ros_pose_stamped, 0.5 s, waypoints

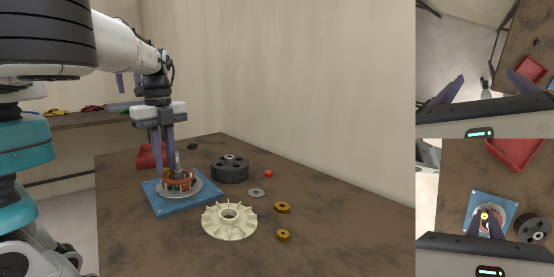R 287 -386 64, 0 0 -100, 96 -26 0, 21. L 500 80 240, 0 0 -100, 0 -100 0, 128. Base. Camera -35 -801 292, 74 61 -29, 63 -78 -5
right_pose: {position: {x: 0.2866, y: -0.3864, z: 0.0644}, orientation: {x: -0.794, y: -0.607, z: 0.002, w: 0.000}}
right_gripper: {position: 0.0208}
left_pose: {position: {x: 0.4998, y: 0.0799, z: 0.2395}, orientation: {x: 1.000, y: 0.000, z: 0.000, w: 0.001}}
left_gripper: {position: 0.1280}
base: {forward: 0.0000, left: 0.0000, turn_left: 0.000}

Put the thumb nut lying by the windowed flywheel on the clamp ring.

right_pose: {position: {x: 0.2848, y: -0.3861, z: 0.0641}, orientation: {x: -0.686, y: -0.727, z: 0.003, w: 0.001}}
right_gripper: {position: 0.0358}
left_pose: {position: {x: 0.4997, y: 0.0796, z: 0.2395}, orientation: {x: 1.000, y: 0.000, z: 0.000, w: 0.001}}
base: {forward: -0.0001, left: 0.0000, turn_left: 0.000}
